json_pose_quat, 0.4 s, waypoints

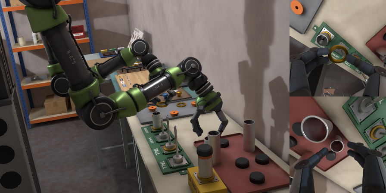R 556 -188 928, -2 2 -100, -73 68 3, 48, tips 0 -33 146, 12 32 146, -12 32 147. L 471 41 978, 3 -4 -100, 47 -88 4, 36, tips 0 27 130, 12 -27 131, -12 -27 131. Base. Camera 68 -1099 1439, 27 91 -33, 94 -31 -10
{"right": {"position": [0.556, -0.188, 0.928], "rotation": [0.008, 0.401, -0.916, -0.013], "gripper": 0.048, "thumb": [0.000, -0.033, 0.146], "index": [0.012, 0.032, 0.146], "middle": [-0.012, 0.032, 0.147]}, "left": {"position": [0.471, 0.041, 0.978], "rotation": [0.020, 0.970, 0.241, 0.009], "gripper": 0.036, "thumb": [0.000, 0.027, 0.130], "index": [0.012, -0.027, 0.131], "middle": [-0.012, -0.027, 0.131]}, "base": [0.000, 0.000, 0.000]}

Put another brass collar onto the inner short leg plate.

{"right": {"position": [0.557, -0.191, 0.927], "rotation": [0.007, 0.401, -0.916, -0.011]}, "left": {"position": [0.449, -0.004, 0.920], "rotation": [0.024, 0.967, 0.254, 0.009], "gripper": 0.022, "thumb": [0.000, 0.014, 0.124], "index": [0.012, -0.016, 0.127], "middle": [-0.012, -0.017, 0.127]}}
